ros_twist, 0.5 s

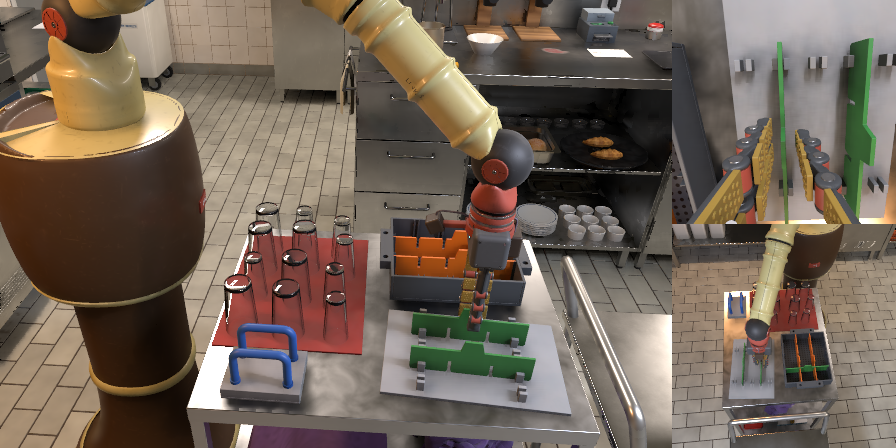R 701 -357 64, 0 0 -100, -16 -99 0, 22. Base. Camera 461 -1072 699, 2 84 -54, 100 -2 0

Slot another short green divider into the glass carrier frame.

twist: {linear: {x: 0.000, y: 0.000, z: -0.002}, angular: {x: 0.00, y: 0.00, z: 0.00}}
gripper: {position: 0.000}
cmd_vel: {linear: {x: 0.000, y: 0.000}, angular: {z: 0.000}}
